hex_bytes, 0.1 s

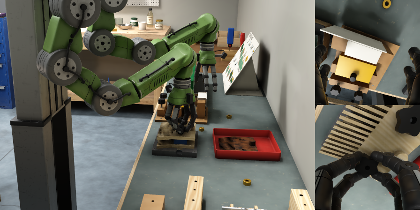R 88 533 1327, 0 100 0, 83 0 56, 11, tips 19 -14 146, 18 13 146, -18 13 146, -18 -14 146. L 210 476 1688, 0 100 0, 20 0 -98, 126, tips 18 74 147, 18 -74 147, -18 -74 147, -18 74 147. Base. Camera 620, 0 32 95, 100 -1 0

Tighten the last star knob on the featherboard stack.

7FB7FE7FB8047FFAA7FFF80080080080080080080080F8008007F780D800800800800800800000800800800800800800800800800800800800800800800
